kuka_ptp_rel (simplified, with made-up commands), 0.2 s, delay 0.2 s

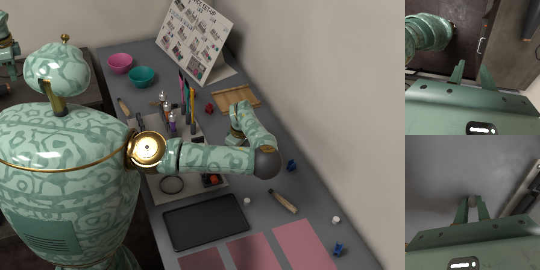R joints 127 90 -131 114 -123 92 -63, 378 -461 10, -1 0 -100, -87 49 1, 20. L joints 140 70 -101 118 -117 136 118, 383 333 263, 0 0 -100, 87 48 0, 36. Torso joints 272. Base. Camera -681 -527 1160, 70 13 -70, 19 -98 0

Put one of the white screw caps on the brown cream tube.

R: PTP_REL {A1 1.38, A2 0.58, A3 2.36, A4 0.96, A5 -0.80, A6 4.72, A7 -2.28}
R: GRIP(12.0)
L: PTP_REL {A1 0.03, A2 0.05, A3 0.00, A4 0.03, A5 -0.01, A6 0.02, A7 -0.02}
